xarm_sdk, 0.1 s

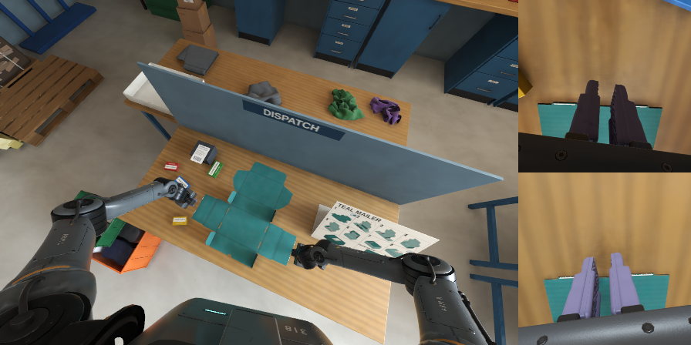R 182 -196 833, 0 0 -100, -99 11 0, 16. L 344 416 833, 0 -1 -100, 92 -39 0, 16. Base. Head 10 69. Camera 215 10 1814, 36 6 -93, 18 -98 0
right.set_servo_cartesian([181.8, -196.2, 832.5, 180.0, 0.0, -96.6])
right.set_gripper_position(144)
left.set_servo_cartesian([344.4, 416.1, 833.0, 179.8, 0.3, 67.3])
left.set_gripper_position(145)
base.move(0.0, 0.0, 0.0)
head.move(10.1, 68.8)

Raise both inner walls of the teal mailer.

right.set_servo_cartesian([183.0, -191.6, 817.7, 180.0, 0.0, -96.6])
left.set_servo_cartesian([343.2, 411.1, 817.7, 179.8, 0.2, 67.3])
base.move(0.0, -0.1, 0.0)
